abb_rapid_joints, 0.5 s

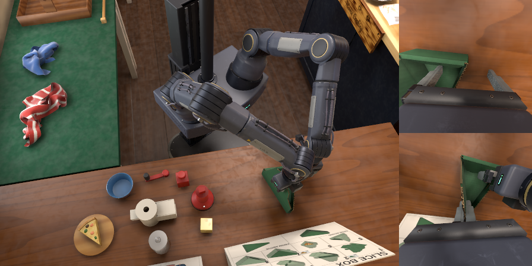R joints -8 48 9 79 -30 63 42, 547 -106 119, -1 0 -100, 21 98 0, 3. L joints -13 61 11 78 -32 51 11, 532 8 30, -1 -7 -100, 50 87 -7, 109. Torso joints 530. Base. Camera 669 -533 1116, -42 28 -86, 60 80 -3
T_ROB_R: MoveAbsJ [-7.9,47.7,9.3,78.7,-29.5,63.1,42.3], vmax, fine, tool0;
T_ROB_R: g_MoveTo 2.5;
T_ROB_L: MoveAbsJ [-12.6,61.0,10.8,78.3,-32.0,51.5,11.2], vmax, fine, tool0;
T_ROB_L: g_MoveTo 109.5;
Set_torso [529.6];
Set_base [0.0,0.0,0.0];

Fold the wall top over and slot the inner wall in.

T_ROB_R: MoveAbsJ [-8.3,48.6,8.5,79.7,-30.4,61.0,43.2], vmax, fine, tool0;
T_ROB_R: g_MoveTo 0.0;
T_ROB_L: MoveAbsJ [-15.3,60.2,8.6,80.8,-33.4,54.3,13.0], vmax, fine, tool0;
Set_torso [528.7];
Set_base [0.0,0.1,0.0];
